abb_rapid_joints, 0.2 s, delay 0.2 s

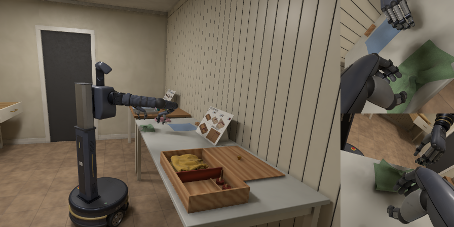R joints 82 57 -95 70 134 -86 -103, 503 -324 94, -5 13 -99, -34 93 14, 34, tips 15 23 124, 21 71 125, 4 71 126, -12 72 121, -28 74 109. L joints 74 18 -86 106 50 -62 42, 471 -104 104, 4 -4 -100, -63 78 -5, 30, tips 15 -24 124, 21 -70 125, 4 -70 125, -13 -69 122, -27 -71 110. Torso joints 664. Base. Camera -1055 -1502 605, 81 55 -21, 57 -82 4
T_ROB_R: MoveAbsJ [82.3,57.0,-94.7,70.4,134.3,-86.1,-102.5], vmax, fine, tool0;
T_ROB_R: g_MoveTo 33.7;
T_ROB_R: Set_thumb [15.0,22.7,124.4];
T_ROB_R: Set_index [20.9,71.3,125.1];
T_ROB_R: Set_middle [4.3,71.4,125.6];
T_ROB_R: Set_ring [-12.3,71.8,121.4];
T_ROB_R: Set_little [-27.8,73.9,109.3];
T_ROB_L: MoveAbsJ [74.3,17.6,-85.8,105.8,49.9,-61.8,41.9], vmax, fine, tool0;
T_ROB_L: g_MoveTo 30.4;
T_ROB_L: Set_thumb [15.0,-24.2,124.1];
T_ROB_L: Set_index [20.9,-69.5,125.4];
T_ROB_L: Set_middle [4.0,-69.6,125.1];
T_ROB_L: Set_ring [-13.0,-69.4,121.6];
T_ROB_L: Set_little [-27.1,-71.5,109.5];
Set_torso [663.5];
Set_base [0.0,0.0,0.0];

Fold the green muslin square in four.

T_ROB_R: MoveAbsJ [82.3,57.5,-94.5,71.3,134.3,-85.7,-102.4], vmax, fine, tool0;
T_ROB_R: g_MoveTo 33.8;
T_ROB_R: Set_thumb [15.1,22.8,124.4];
T_ROB_R: Set_index [20.9,71.4,125.0];
T_ROB_R: Set_ring [-12.3,71.9,121.4];
T_ROB_R: Set_little [-28.0,73.4,108.9];
T_ROB_L: MoveAbsJ [74.4,17.5,-85.8,106.3,49.5,-62.2,42.4], vmax, fine, tool0;
T_ROB_L: g_MoveTo 30.2;
T_ROB_L: Set_thumb [14.9,-24.1,124.2];
T_ROB_L: Set_index [20.9,-69.8,125.6];
T_ROB_L: Set_middle [3.9,-69.7,125.0];
T_ROB_L: Set_ring [-12.9,-69.5,121.6];
T_ROB_L: Set_little [-27.1,-71.6,109.5];
Set_base [-6.6,0.0,-1.0];
